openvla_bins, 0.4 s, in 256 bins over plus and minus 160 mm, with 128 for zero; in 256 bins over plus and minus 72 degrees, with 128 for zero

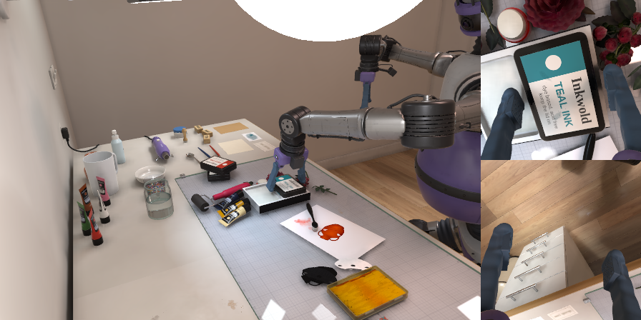R 466 -211 1364, 6 91 40, -38 39 -84, 100. L 135 65 1079, -5 78 62, 92 -21 33, 90. Camera 543, -6 -91 -40

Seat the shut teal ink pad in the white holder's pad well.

128 128 128 128 128 128 255 123 97 121 128 128 128 230
